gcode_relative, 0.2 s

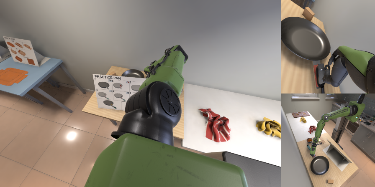R 178 -749 75, -11 -16 -98, 80 -60 0, 7, tips 18 31 107, 18 61 108, 7 45 64, -10 42 57. Base. Head -74 56. Camera 69 -70 755, 15 -54 -83, -96 -27 0

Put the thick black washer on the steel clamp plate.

G91 G1 X-0.3 Y5.4 Z-1.7 A0.4 B0.7 C0.0 S0.0
